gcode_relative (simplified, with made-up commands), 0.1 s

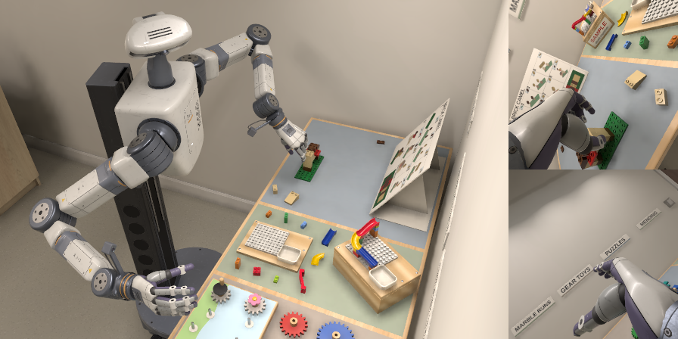R 253 -555 328, 93 35 9, 30 -87 39, 96, tips 15 -12 123, 21 106 124, 4 106 125, -13 107 122, -28 104 102. L 438 188 109, 21 25 -95, -77 63 -1, 28, tips 15 -17 125, 15 -76 125, 6 -43 74, -10 -40 66, -21 -39 59. Base. Camera 529 -1186 1206, -14 75 -64, 99 15 -4

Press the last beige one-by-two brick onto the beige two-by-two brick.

T2 G91 G1 X-7.4 Y-9.1 Z-1.9 A-0.1 B0.1 C-4.0 S27.6
